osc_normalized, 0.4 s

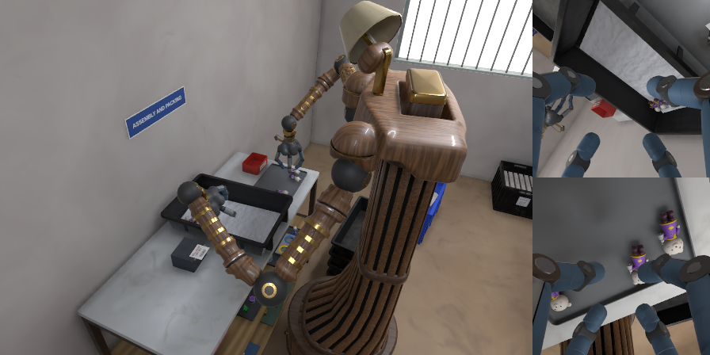R 412 -465 914, -4 -6 -100, -98 -18 5, 56, tips 0 -38 179, 37 0 179, 1 37 179, -38 0 179. L 578 193 1097, -9 -64 -76, 20 74 -65, 81, tips 0 51 179, 51 0 179, 0 -50 179, -51 0 179. Base. Camera 107 1251 2067, 21 -79 -58, -97 -25 0

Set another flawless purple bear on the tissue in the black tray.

[-0.108, -0.129, -0.200, -0.021, 0.016, 0.174, 0.43, 0.000, 0.000, 0.000, 0.000, 0.000, 0.000, 0.000, 0.000, 0.000, 0.000, 0.000, 0.000, 0.000, 0.000, 0.000, 0.000, 0.000, 0.000, 0.16, 0.000, 0.000, 0.000, 0.000, 0.000, 0.000, 0.000, 0.000, 0.000, 0.000, 0.000, 0.000, 0.000, 0.000, 0.000]
